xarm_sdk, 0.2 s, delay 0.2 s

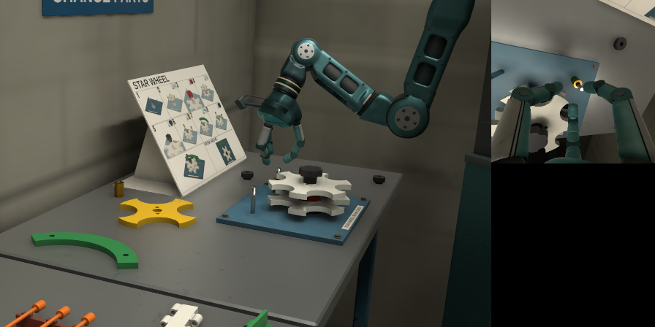R 362 226 112, 23 -12 -97, 23 -96 17, 40, tips 0 -28 153, 24 14 153, -25 14 153. Base. Camera -757 1172 485, 76 -59 -26, -60 -80 5
arm.set_servo_cartesian([362.4, 225.9, 112.5, 169.8, -10.8, 15.4])
arm.set_gripper_position(228)
arm.move_thumb(0.0, -28.0, 152.6)
arm.move_index(24.2, 14.0, 152.7)
arm.move_middle(-24.5, 14.2, 152.6)
base.move(0.0, 0.0, 0.0)

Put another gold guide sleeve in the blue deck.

arm.set_servo_cartesian([361.4, 227.2, 112.4, 169.7, -10.8, 15.4])
arm.set_gripper_position(227)
arm.move_thumb(0.0, -28.1, 152.6)
arm.move_index(24.1, 13.7, 152.6)
arm.move_middle(-24.9, 14.6, 152.6)
base.move(0.0, 0.0, 9.6)
